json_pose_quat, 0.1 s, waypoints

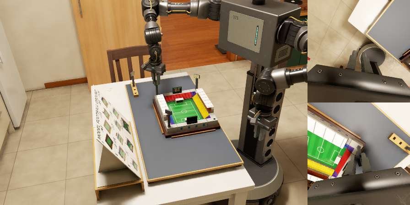R 470 -324 184, 0 0 -100, 36 -93 0, 17. L 401 359 186, 0 0 -100, 1 -100 0, 15. Base. Camera 1333 978 1090, -45 -70 -56, -82 57 -6
{"right": {"position": [0.470, -0.324, 0.184], "rotation": [0.001, 0.983, 0.183, 0.000], "gripper": 0.017}, "left": {"position": [0.401, 0.359, 0.186], "rotation": [0.000, 1.000, 0.004, 0.000], "gripper": 0.015}, "base": [0.000, 0.000, 0.000]}

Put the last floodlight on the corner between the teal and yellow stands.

{"right": {"position": [0.470, -0.324, 0.197], "rotation": [0.001, 0.982, 0.191, 0.000]}, "left": {"position": [0.401, 0.360, 0.186], "rotation": [0.000, 1.000, 0.005, -0.002]}}
